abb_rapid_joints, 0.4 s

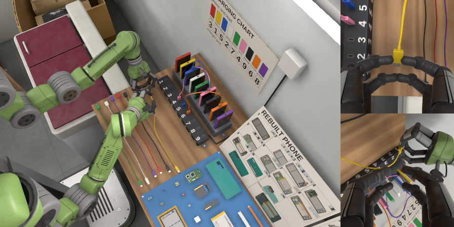R joints -26 -22 55 92 37 -90 -17, 526 72 177, 59 49 -64, 7 76 65, 21, tips 18 -21 146, 18 16 146, -18 17 146, -18 -16 146. L joints 10 2 67 33 75 -133 46, 558 173 77, 0 -43 -90, -100 -1 0, 11, tips 18 13 130, 18 -14 130, -18 -6 130, -18 6 130. Torso joints 733. Base. Camera 366 -433 1172, 19 37 -91, 87 -49 -2
T_ROB_R: MoveAbsJ [-26.2,-22.0,55.2,92.0,37.5,-90.3,-17.3], vmax, fine, tool0;
T_ROB_R: g_MoveTo 21.3;
T_ROB_R: Set_thumb [18.1,-20.8,146.3];
T_ROB_R: Set_index [18.4,16.4,145.7];
T_ROB_R: Set_middle [-18.4,16.8,145.7];
T_ROB_R: Set_ring [-18.4,-16.5,145.7];
T_ROB_L: MoveAbsJ [9.9,2.4,66.8,33.3,75.3,-133.3,46.0], vmax, fine, tool0;
T_ROB_L: g_MoveTo 11.1;
T_ROB_L: Set_thumb [18.2,13.2,130.1];
T_ROB_L: Set_index [18.4,-13.9,130.3];
T_ROB_L: Set_middle [-18.4,-5.5,129.9];
T_ROB_L: Set_ring [-18.4,6.0,129.9];
Set_torso [732.5];
Set_base [0.0,0.0,0.0];

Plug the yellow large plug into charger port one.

T_ROB_R: MoveAbsJ [-29.9,-20.7,53.1,90.0,29.3,-83.3,-21.8], vmax, fine, tool0;
T_ROB_R: g_MoveTo 23.6;
T_ROB_R: Set_thumb [19.1,-20.3,146.2];
T_ROB_R: Set_index [18.4,19.5,146.5];
T_ROB_R: Set_middle [-18.4,19.0,146.0];
T_ROB_R: Set_ring [-18.4,-18.7,145.9];
T_ROB_L: MoveAbsJ [12.3,4.4,64.3,30.3,88.5,-132.0,44.8], vmax, fine, tool0;
T_ROB_L: g_MoveTo 0.0;
T_ROB_L: Set_thumb [18.2,6.9,126.8];
T_ROB_L: Set_index [18.4,-2.7,124.7];
T_ROB_L: Set_middle [-18.4,3.9,124.4];
T_ROB_L: Set_ring [-18.4,-3.5,124.4];
Set_base [-0.1,0.0,0.0];
